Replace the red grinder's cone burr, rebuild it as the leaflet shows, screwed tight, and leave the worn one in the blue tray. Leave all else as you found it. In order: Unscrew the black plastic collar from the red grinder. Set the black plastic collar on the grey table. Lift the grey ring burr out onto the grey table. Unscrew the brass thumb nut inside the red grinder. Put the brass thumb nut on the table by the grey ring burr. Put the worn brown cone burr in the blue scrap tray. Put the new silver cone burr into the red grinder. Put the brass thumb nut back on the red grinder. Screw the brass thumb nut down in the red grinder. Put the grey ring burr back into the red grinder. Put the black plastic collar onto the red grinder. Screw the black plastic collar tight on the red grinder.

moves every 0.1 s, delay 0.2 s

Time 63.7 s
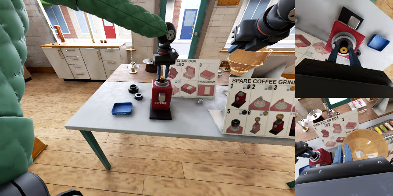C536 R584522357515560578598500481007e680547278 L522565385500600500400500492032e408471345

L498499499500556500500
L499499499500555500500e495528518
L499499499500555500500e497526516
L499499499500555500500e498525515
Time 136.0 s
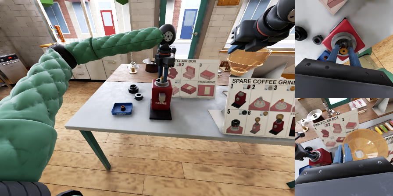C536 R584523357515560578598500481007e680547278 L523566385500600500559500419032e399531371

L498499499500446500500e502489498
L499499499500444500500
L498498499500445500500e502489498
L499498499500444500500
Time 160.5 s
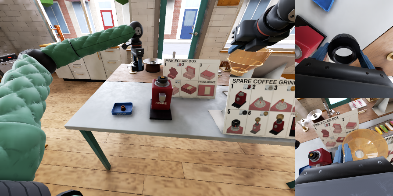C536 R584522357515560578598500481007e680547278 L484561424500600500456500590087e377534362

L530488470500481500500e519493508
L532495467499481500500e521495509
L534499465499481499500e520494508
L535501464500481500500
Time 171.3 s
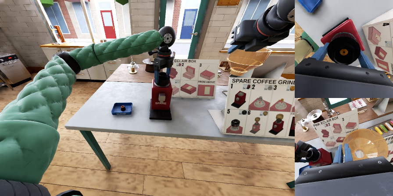C536 R584522357515560578598500481007e680547278 L523568385500600500581500559087e400539373

L499499500500555500500
L499499500500555500500e506511503
L499499500500555500500
L499499500500556500500e504508502
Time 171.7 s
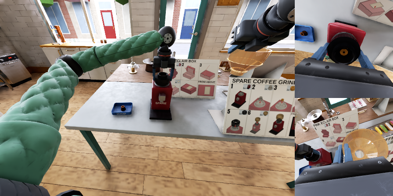C536 R584522357515560578598500481007e680547278 L523568385500600500599500483087e401543374

L499499500500556500500
L499499500500552500500
L500499500500534500500
L500498500500514500500
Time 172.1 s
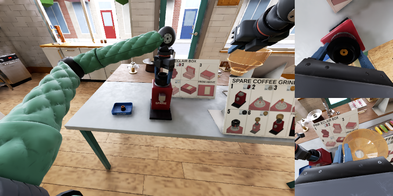C536 R584522357515560578598500481007e680547278 L522568385500600500557500418087e401546374

hold
hold
L500498500500499500511
hold
hold
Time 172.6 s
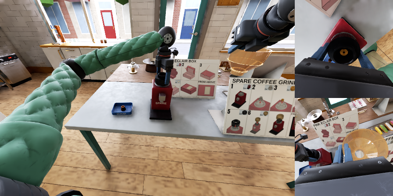C536 R584522357515560578598500481007e680547278 L523568385500600500539500408087e402548375

L499499499
L498499499500496500500
L498499499500478500500e500498500
L498498499500458500500
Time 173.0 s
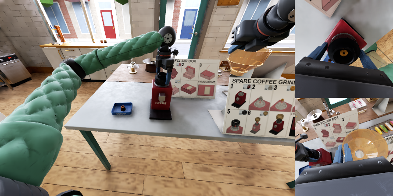C536 R584522357515560578598500481007e680547278 L523568385500600500539500408098e402547375

L499498499500447500500
L499499499500445500500e501495500
L499499499500444500500
L498498499500444500500e499493499
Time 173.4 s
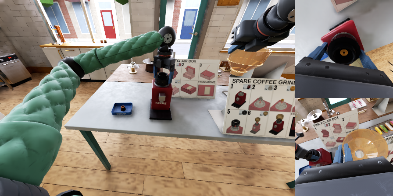C536 R584522357515560578598500481007e680547278 L523568386500600500578500437098e402546374

L499499499500444500500
L499498499501445500500
L499499499500445500500e500492499
L499498499500444500500
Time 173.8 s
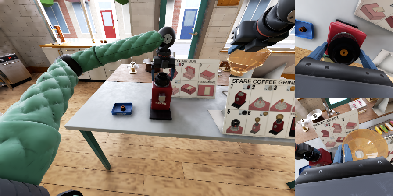C536 R584523357515560578598500481007e680547278 L522568386500600500599500512098e400542374

L499497499500443500500
L499499499500444500500
L499499499500444500500e500493499
L499499499500445500500
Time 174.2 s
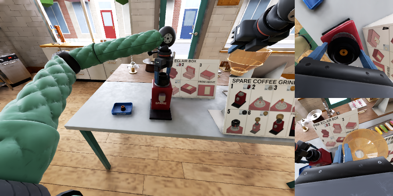C536 R584522357515560578598500481007e680547278 L523568385500600500562500579098e400538373

L499498499500444500500
L499498499500444499500e501493499
L498498499500445499500
L498499499500445500500e502492499
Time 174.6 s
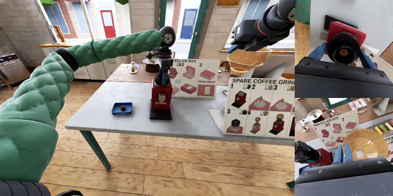C536 R584522357515560578598500481007e680547278 L523568385500600500486500599098e399534372

L498499499500444500500
L499498500500443500500e503491499
L499498499500444500500
L499498499500447500500e501489498
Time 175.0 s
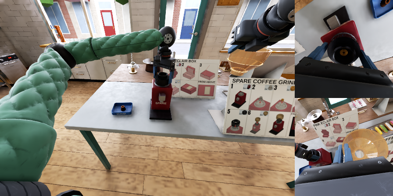C536 R584522357515560578598500481007e680547278 L522568385500600500420500560098e398530371

L499499499500466499500
L499499499500487499500
L499499499500498500500
hold
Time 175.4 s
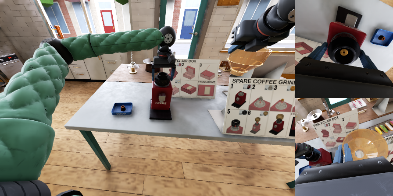C536 R584522357515560578598500481007e680547278 L523568386500600500400500496098e398525370

L499498500500500500460
L498498499500500500460
L498498499500500500460
L499498499500500500460
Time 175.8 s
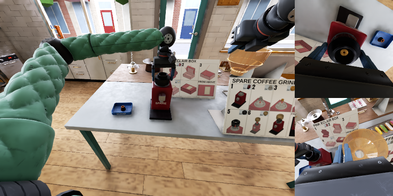C536 R584522357515560578598500481007e680547278 L523568386500600500400500494098e398525370

L499498499500504500490
L499499499500523499490
L499499499500543499490
L499499499500554500500e504515505
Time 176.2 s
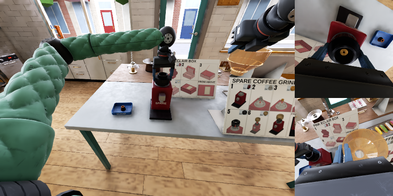C536 R584522357515560578598500481007e680547278 L522568386500600500400500496087e398525370

L499499499500556500500
L499499499500557500500e504512504
L499499499500556499500
L498499499500555500500
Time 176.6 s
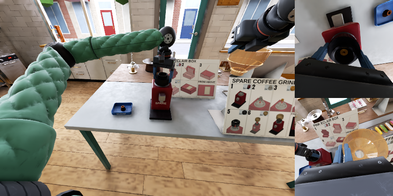C536 R584522357515560578598500481007e680547278 L523568386500600500420500560087e398530371

L498499499500557500500e504515504
L498499499500557500500
L498499499500557500500e504511503
L498499500500556500500
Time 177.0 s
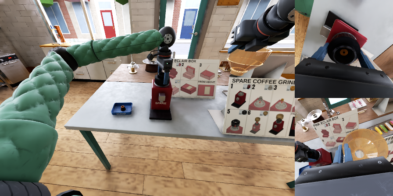C536 R584522357515560578598500481007e680547278 L522568385500600500487500599087e399534372

L498499500500556500500
L498499500500556500500e506514504
L498499500500557500500
L498499500500558500500e505511503
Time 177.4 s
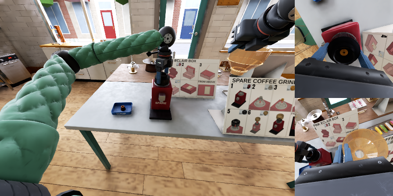C536 R584522357515560578598500481007e680547278 L522568385500600500562500578087e399538373

L499499500500556500500
L499499501500557500500e506511503
L499499501500557500500
L499499501500557500500e504509502
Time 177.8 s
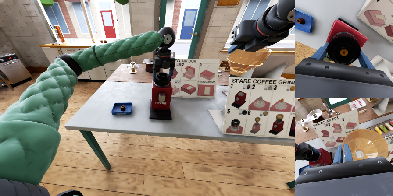C536 R584522357515560578598500481007e680547278 L522568385500600500599500510087e400542374

L499499501500555500500
L499499500500544500500e502494500
L499499500500532500500e500487499
L500498500500526500500
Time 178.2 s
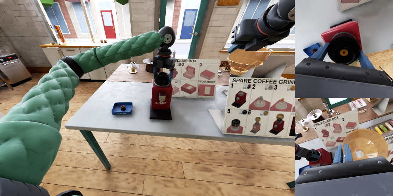C536 R584522357515560578598500481007e680547278 L522568385500600500577500436087e401545374

L500498500500524500500
L500498500500516500500
hold
hold
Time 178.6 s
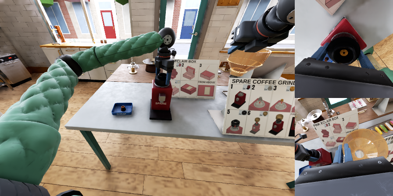C536 R584523357515560578598500481007e680548278 L523569386500600500548500412088e401543374

hold
L498498499501505499514
hold
hold
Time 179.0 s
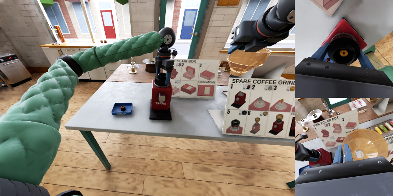C536 R584523357515560578598500481007e680547278 L523569385500600500545500410087e401543374

L498498499500505500500
hold
hold
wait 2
L500495499
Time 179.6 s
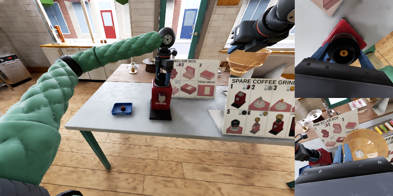C536 R584523357515560578598500481007e680547278 L522569385500600500544500410098e400543374

L500487499e505495501
L499478499e505489500
L498470499e505483499
L496467500502497499508e500476496
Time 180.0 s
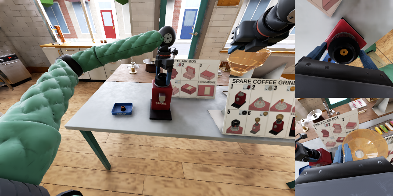C536 R584523357515560578598500481007e680547278 L523567385500600500541500409102e401542374

L493467502506492496500e493479494
R492498501500499500500 L485473505509487494500e481486491
R481499505500498500500 L474484507510486493500
R467500511500496499500 L465492511511486493500
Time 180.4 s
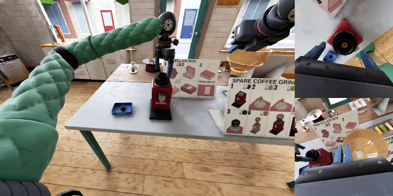C536 R584522357515560578598500481007e680547278 L521554386502600504545502411110e399532372

R455500516500494499500 L461496512511486493500
R448500519500492500500 L461495511511486493500
R446500519500491500500 L461494510511486493500
R446500518501491500500e468499542 L462494510510486493500e462506479
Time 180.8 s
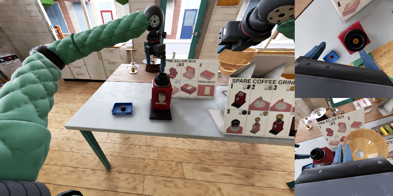C536 R573523362511560579599500486007e674546289 L510550390510598519562509422110e384532366

R446500519501492500500e466497540 L461495510510486493500
R446501519500492500500 L461494510511486493500
R446502519500492500500 L461495511511486493500
R447504518500492500500 L462495511510486494500
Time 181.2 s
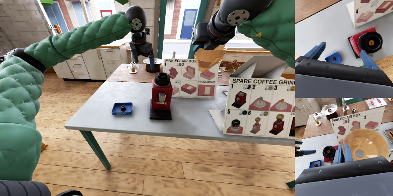C536 R551524370502560580600500498007e661544306 L494549395514592536578512438110e368533356

R448507518500492500500 L462495510510486494500
R450510517501492500500 L462494510511486493500
R451513516501492500500 L462493510511486493500
R457513514501493500500 L462493509511486493500e473508474
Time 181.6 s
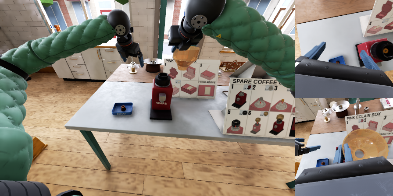C536 R529526378493561579600500509007e646544321 L478547400513585552589512457110e354538346

R467510511500494501500 L461493509511486494500
R482505506500496501500 L461493509511486494500
R493502502 L462493509511486493500
R498500499 L466494508509487494500
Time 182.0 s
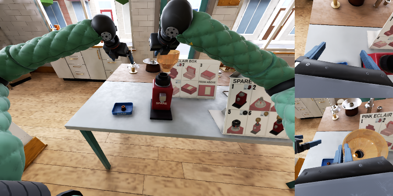C536 R512531385485560578598500519007e635547330 L462545404510574566597508477110e342541335

L472495506507490495500
L483496504505494497500
L492498502503497499500
L498498500
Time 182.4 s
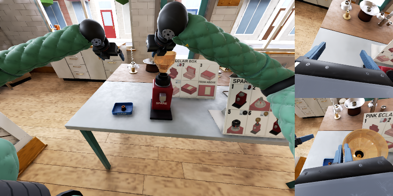C536 R509532386483560578598500521007e633548332 L448543408503565576600501495110e334545325

hold
hold
hold
hold
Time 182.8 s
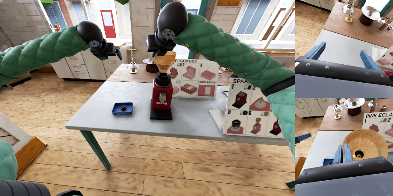C536 R510532386484560578598500521007e633548331 L445543409502563578600500498110e332545324

hold
R503498498 L503498498
R504498498 L504498498
hold
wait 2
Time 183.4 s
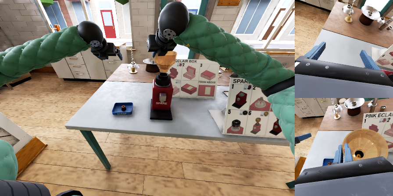C536 R510532386484560578598500520007e634548331 L446543409502563578600500498110e333545324

R500504498
R501510497e502508499
R501515498e502510499
R501514498
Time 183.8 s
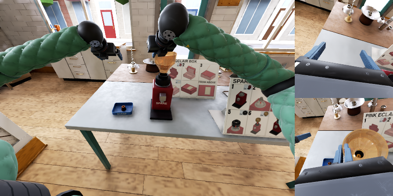C536 R510534386484560578598500521007e634549331 L446543409502563578600500498110e333545324

R501513499
R501510498
R501505499
hold
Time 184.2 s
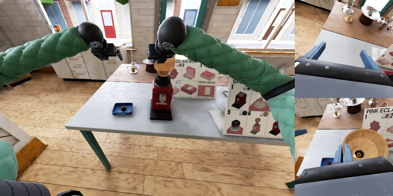C536 R510541386483560578598500521007e635552331 L446544409502563578600500498110e333545324

hold
R501499498500500500524
hold
hold
hold
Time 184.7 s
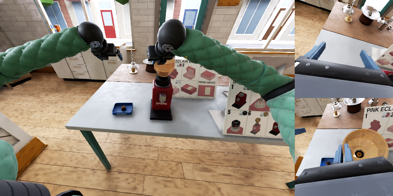C536 R510542386484560578598500521007e635553330 L446544409502563578600500498110e333545324

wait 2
R501497499
R501493499
R501488498
R501484498
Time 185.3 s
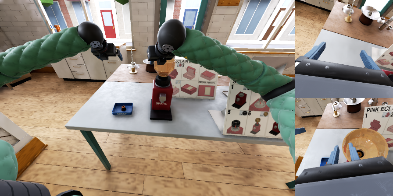C536 R510542386484561578598500521031e635553330 L446544409502563578600500498110e333545324

R502481498501500500540
R508476494501503500540
R516474489500507500540
R529479480500510500540
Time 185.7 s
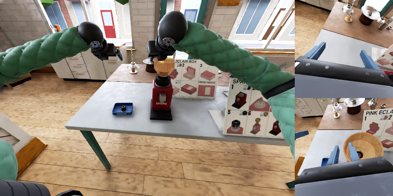C536 R510536385484560578598500521031e635550331 L446544409502563578600500498110e333545324

R540486473500511500540e523487482
R546490469500511500531e536475470
R546491470500510500500e537473466
R546491469500511500500e536467461
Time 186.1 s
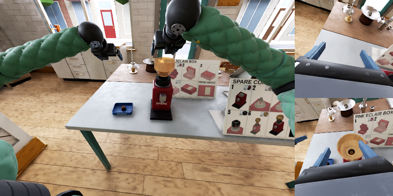C536 R521528378493560580600500509099e640543326 L446543409502563578600500498110e333545324

R545493469499511500500e537465456
R545491469499511500500e535466454
R542491471500510500500e530474457
R533494478500508500500e524479463
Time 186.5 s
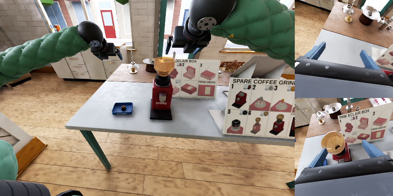C536 R539525367505560580600500493110e655528310 L446543409502563578600500498110e333545324

R523495484499505500500e515486474
R512497491499503500500
hold
hold
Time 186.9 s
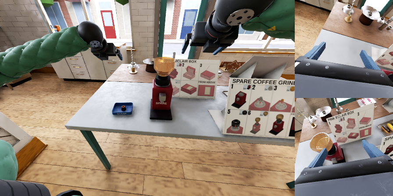C536 R553523358514560579598500483110e665518295 L446543409502563578600500498110e332545325

R501499498
hold
hold
hold
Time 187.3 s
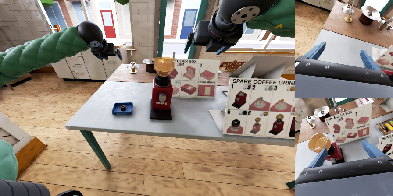C536 R554523357515560578598500481110e666518293 L446543409502563578600500498110e332545324

hold
hold
hold
hold
